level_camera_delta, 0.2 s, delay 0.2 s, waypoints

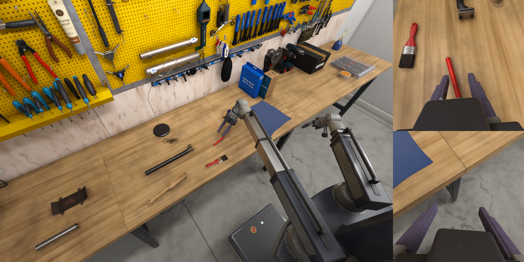R 785 975 817, 7 88 47, 99 -1 -12, 80. L 155 961 766, -49 82 -30, -53 -1 85, 36. Camera 1930, -1 78 63, 100 1 0

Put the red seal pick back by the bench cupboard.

R500501500500500500500 L494500480500477499500
